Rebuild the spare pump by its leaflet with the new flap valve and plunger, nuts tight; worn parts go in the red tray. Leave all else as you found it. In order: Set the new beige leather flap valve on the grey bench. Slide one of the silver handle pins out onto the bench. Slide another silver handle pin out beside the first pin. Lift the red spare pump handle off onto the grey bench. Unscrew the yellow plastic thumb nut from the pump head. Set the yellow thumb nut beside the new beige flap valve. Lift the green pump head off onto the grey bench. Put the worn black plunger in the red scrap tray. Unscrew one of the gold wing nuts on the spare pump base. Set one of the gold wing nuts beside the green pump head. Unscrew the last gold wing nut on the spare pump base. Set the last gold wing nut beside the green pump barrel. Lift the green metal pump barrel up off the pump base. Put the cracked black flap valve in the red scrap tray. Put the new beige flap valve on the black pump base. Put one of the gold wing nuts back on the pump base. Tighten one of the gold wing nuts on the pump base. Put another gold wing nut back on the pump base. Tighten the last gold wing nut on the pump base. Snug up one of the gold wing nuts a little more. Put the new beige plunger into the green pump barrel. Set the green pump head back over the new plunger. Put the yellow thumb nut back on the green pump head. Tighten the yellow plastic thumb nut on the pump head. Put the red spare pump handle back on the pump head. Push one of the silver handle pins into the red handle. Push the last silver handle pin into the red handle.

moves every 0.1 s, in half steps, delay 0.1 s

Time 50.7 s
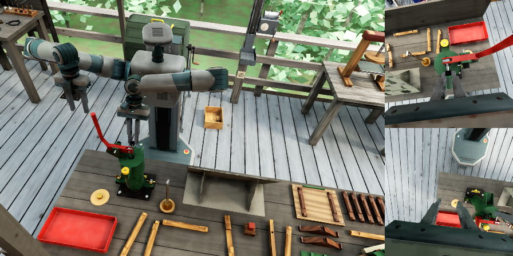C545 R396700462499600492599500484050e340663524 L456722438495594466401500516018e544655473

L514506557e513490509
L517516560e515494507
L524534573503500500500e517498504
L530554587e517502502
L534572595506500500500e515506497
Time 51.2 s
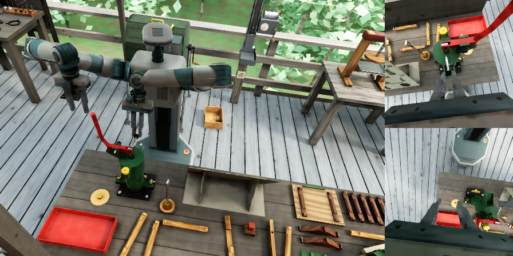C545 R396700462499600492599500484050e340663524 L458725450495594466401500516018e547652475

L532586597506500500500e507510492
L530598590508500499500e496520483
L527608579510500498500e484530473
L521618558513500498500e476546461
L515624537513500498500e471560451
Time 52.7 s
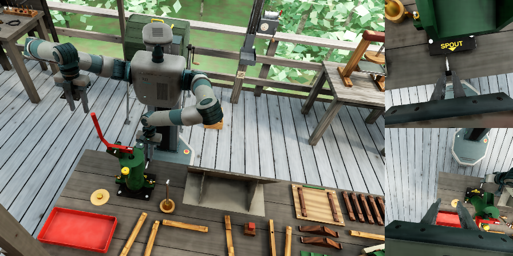C545 R396700462499600491599500484050e340663524 L467794466496598480401499515018e539686455

L502520501
L502508501500500500500
hold
hold
hold
L502500501500500500522
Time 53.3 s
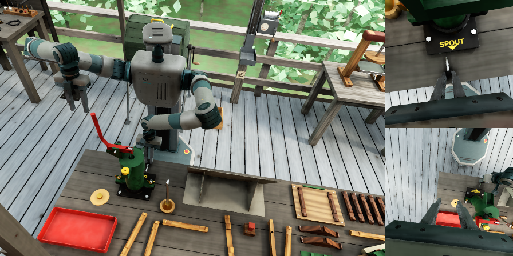C545 R396700462499600491599500484050e340663524 L467799466496598479401500516018e538690454

hold
hold
hold
L503486503
L503466505
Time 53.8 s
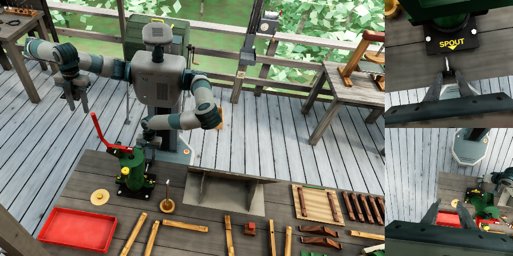C545 R396700462499600492599500484050e340663524 L467799466496598480401500516040e538691454

L502444507
L499426507e511444520
L495408506e512432526
L488392505e509424532
L480380501498500499504e508424533
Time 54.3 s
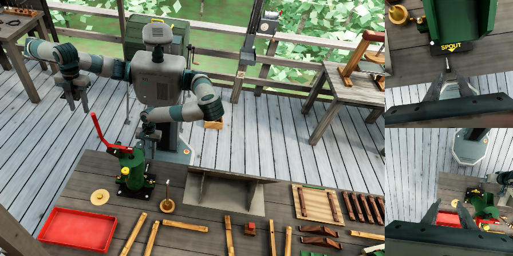C545 R396700462499600492599500484050e340663524 L466785467496598479401500515040e540681457

L477374499497500500500e508426536
L475372492e507430538
L474374488496500502500e507436538
L470376482e501444535
L467376477494500500500e495450533
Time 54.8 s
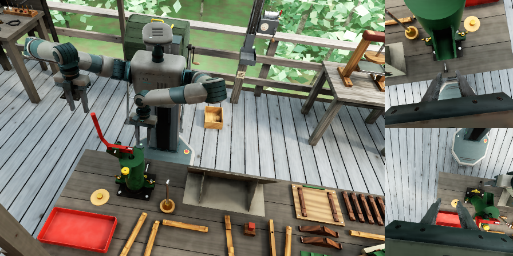C545 R396700462499600492599500484050e340662523 L460758465496597477401500516044e542665466

L464378466494500500500e489456531
L462382459492500501500
L458388448492500501500
L456394441490500502500
L453398435490500502500
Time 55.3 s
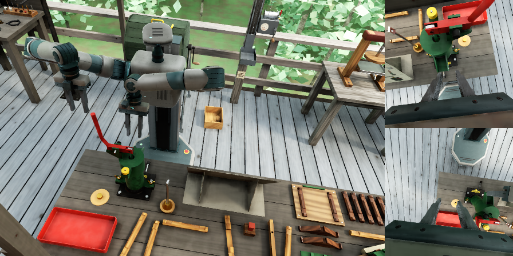C545 R396700462499600492599500484050e340663524 L452732456496596473401500516044e539655472

L453406432490500502500e458480514
L457416439490500502500
L465430451
L476456466493500502500
L488486477
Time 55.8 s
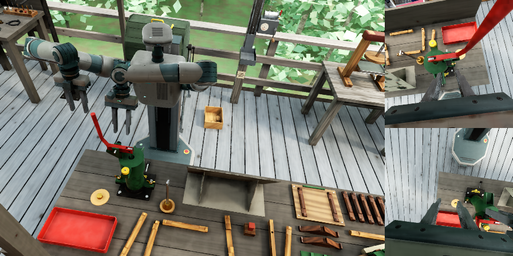C545 R395700462499600491599500484050e340662524 L442714443495595468401500516044e531650475

L497504485
L501508493
hold
hold
hold
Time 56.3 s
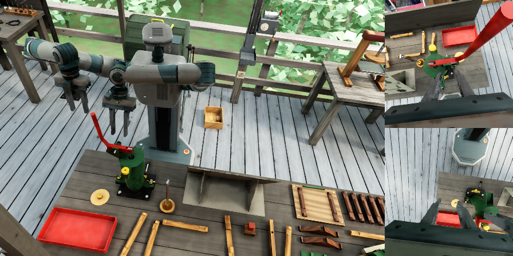C545 R396700462499600492599500484050e340662523 L441714440494594466401500516044e529651475

L501510493
L500524482
L500536476
L500538479
L499534486
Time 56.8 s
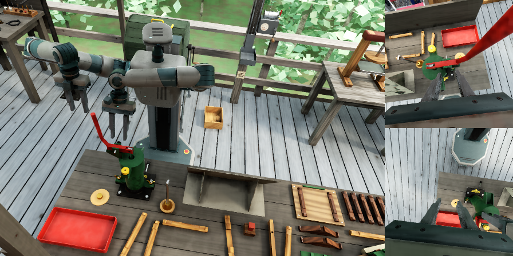C545 R396700462499600491599500484050e340662524 L440718437494594466401500516044e529653473

L499524492500500500500
L501514498
L503504500
hold
L503498500500500500460
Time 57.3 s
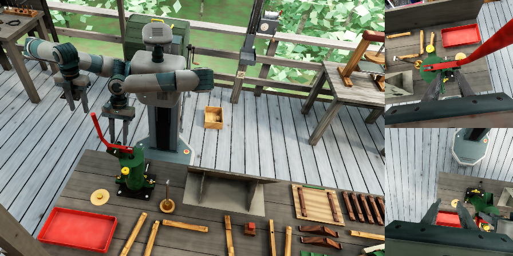C545 R396700462499600491599500484050e340662524 L440722435495594466401500516044e528656471

L503498503500500500460
L503498503500500500468
hold
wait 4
L506498518
L507498535e506488508
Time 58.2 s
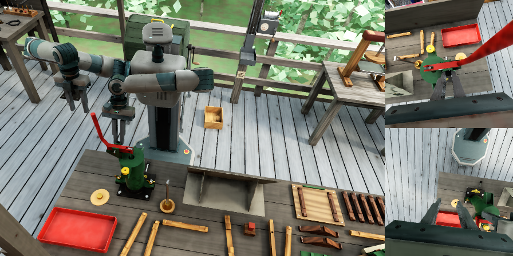C545 R396700462499600492599500484050e340662524 L440722435495594466401500516018e528656471

L509498550e509484514
L511498555
L511498557
L512500556
L515506556
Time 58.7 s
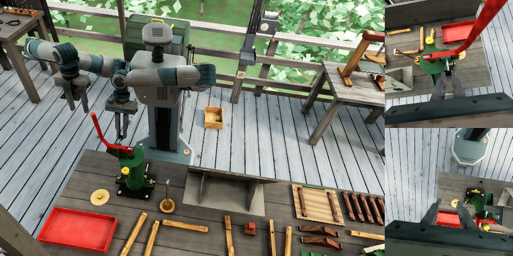C545 R395700462499600491599500484050e340663524 L442722445495594466401500516018e530652474

L520514560
L528532572503500500500e517492504
L536550587506500500500e519494503
L543570593e517500499
L545584592506500500500e512508492
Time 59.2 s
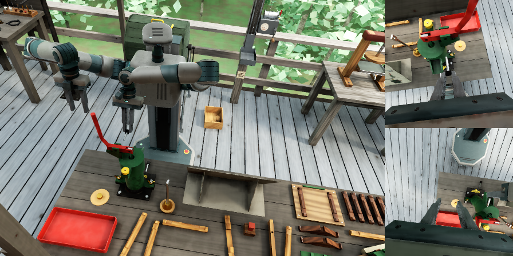C545 R396700462499600492599500484050e340662523 L447729460495594467401500516018e533650476

L543598582507500498500e503520484
L539608568510500498500e491532474
L530620547510500498500e483548461
L522626524510500498500e477560453
L513632503508500499500e475576446
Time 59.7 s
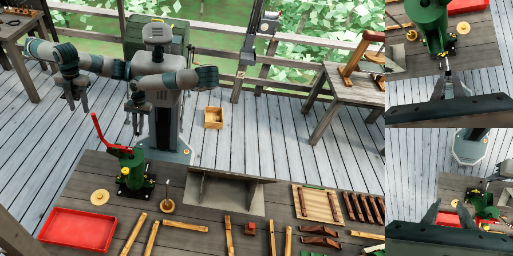C545 R396700462499600491599500484050e340663523 L454752475496596472401500516018e533654473

L507630485508500499500e475584446
L501628474508500499500e478592446
L498624466e481592449
L496612468506500500500e481588457
L497596473e485576466
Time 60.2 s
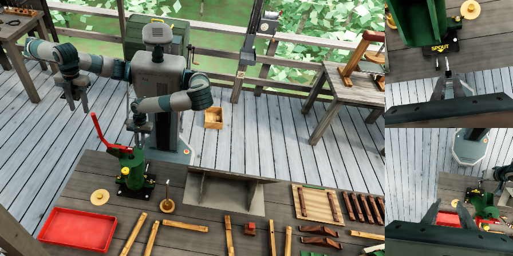C545 R396700462499600491599500484050e340663524 L455781471497598478401500515018e527672461

L497578485e485564474
L501566493e489550480
L501550498
L502536501
L502520501
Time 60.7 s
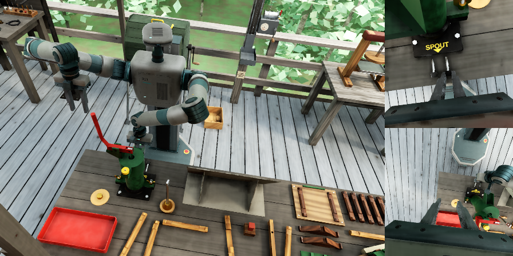C545 R396700462499600491599500484050e340662524 L454797468497598479401500516018e524685456

L502508501
hold
hold
R515500497500508500500 L502500501502500501522
R528500492501516498500
R547502488501528498500
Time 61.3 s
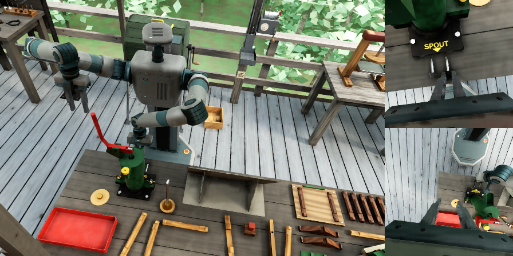C545 R396700462499600491599500483050e340662523 L454799468497598479401500515020e523687455

R564502484503538497500
R582502479503548497500
R597500470501558496500e575464456 L502494501
R611500461501566496500e590458451 L502476504
R617498453501574496500e603458449 L505454504
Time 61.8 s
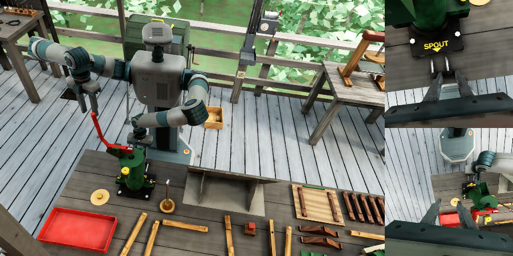C545 R410701457499600494589499455050e351657516 L454799468496598480401500515040e523687455

R620498448502578494500e612464444 L515434505500498500500
R616500442502580494500e618472443 L530428499499494502500
R607504434501582496500e619482445 L546430492499480504500
R599510429503584497500e618494446 L563440483498466509460
R577518427503580497500e606506449 L573446476498448514500
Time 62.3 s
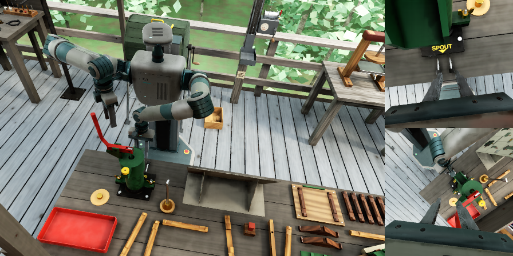C545 R435701445499600497549498413050e375649505 L458787468496598479401499511040e530678458

R556524429503574497500e589514453 L579452473497434519500
R532528438501564498500 L582454470499422523500
R516528448500552500500 L580456469497416524500
R504526461498540499500 L581458467498414527500e616494532
R501526472498528499500 L581458467498414527500e610494538
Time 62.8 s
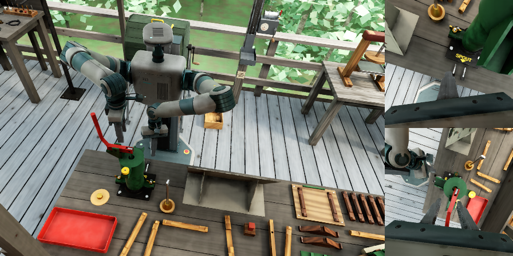C545 R447707430499600501497501400050e394651496 L475776461493597475408484463000e554673463

R497526485498516499500 L579458468499420526500e608498541
R500524494 L574460469500426524500e602504541
R499516502 L566464473500436521500e589506538
L558468476500448518500e578508536
R497500503 L545472481500460516500e563508531
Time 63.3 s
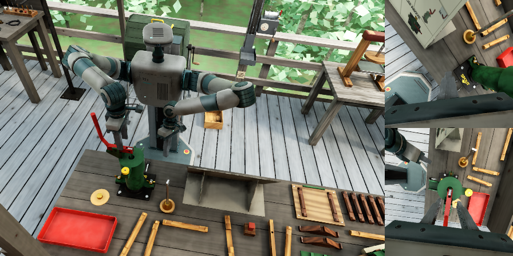C545 R447712426500600500484500401050e395654494 L492767454491595470450469419000e577672472

L537476485499472510500
L528480490499480507500
L519486493500488503500
hold
L503496500500498500500
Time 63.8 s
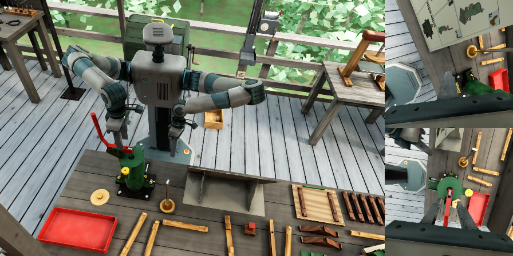C545 R447713426500600500484500401050e395654494 L501763450489594468471466410000e588673478

hold
hold
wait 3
R496500505 L495498503
R495500503
hold
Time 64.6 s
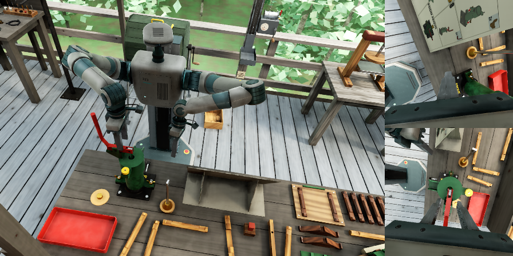C545 R447713426500600500485500401050e395654494 L501763450490594468472466410000e589673478

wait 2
L499498502
R499500504
R499512504
R499530504
R499542502
